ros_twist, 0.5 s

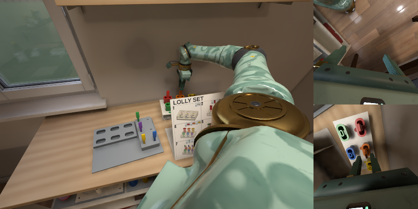R 352 -667 977, 0 0 -100, 68 -74 0, 26. L 323 430 799, 0 0 -100, 0 100 0, 110. Base. Head -54 43. Camera 102 -68 1416, 43 -60 -68, -81 -58 0

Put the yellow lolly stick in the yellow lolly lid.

right_twist: {linear: {x: 0.051, y: 0.181, z: 0.072}, angular: {x: -0.01, y: -0.01, z: 0.07}}
right_gripper: {position: 0.026}
left_twist: {linear: {x: 0.000, y: 0.000, z: 0.000}, angular: {x: 0.00, y: 0.00, z: 0.00}}
left_gripper: {position: 0.110}
cmd_vel: {linear: {x: 0.000, y: 0.000}, angular: {z: 0.000}}
head: {pan: 0.00, tilt: 0.00}
